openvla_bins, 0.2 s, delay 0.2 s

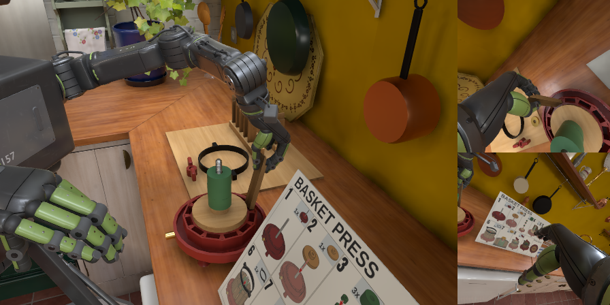R -175 105 373, 34 80 49, 94 -30 -16, 96, tips 15 -12 123, 21 106 124, 4 106 125, -13 107 122, -28 104 102. L 73 28 770, -29 82 50, -90 -6 -43, 7, tips 15 -37 124, 24 -58 125, 6 -59 125, -10 -43 56, -22 -42 51. Base. Camera 1502, -1 -86 -51

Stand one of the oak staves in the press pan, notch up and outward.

128 128 128 128 128 128 255 128 128 128 128 128 128 128 128 128 128 128 128 128 128 128 129 130 125 137 129 131 0 128 128 128 128 128 128 128 128 128 128 128 128 128 128 128 128 128 128
